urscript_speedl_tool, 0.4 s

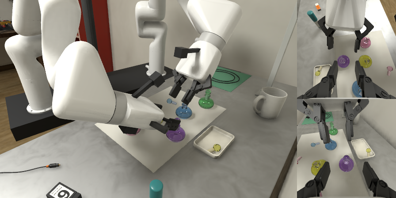R 47 304 422, 76 47 45, 51 0 -86, 77. L 101 259 478, -49 77 -41, -61 2 79, 42. Camera 401, 0 51 86, 100 -1 0

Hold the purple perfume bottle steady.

speedl(in_tool([0.001, 0.000, 0.001, 0.00, 0.00, 0.00]), a=5) # right
rq_move(36) # right
speedl(in_tool([0.005, -0.043, -0.004, -0.15, -0.17, 0.14]), a=5) # left
rq_move(151) # left
